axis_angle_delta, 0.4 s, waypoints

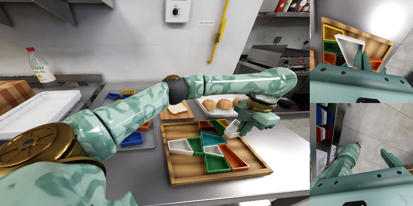R 348 -329 1087, 0 0 -100, -1 -100 0, 110. L 613 74 967, -1 0 -100, -48 -88 1, 3. Base. Head 50 34. Camera 160 68 1305, 53 64 -56, 77 -64 0

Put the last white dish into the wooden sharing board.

right position: 0.0 0.0 0.0
left position: 0.3 -0.4 -0.4; rotation: -0.14 -0.10 -0.98 1.9; gripper: 0.0
base: 0.0 0.0 0.0
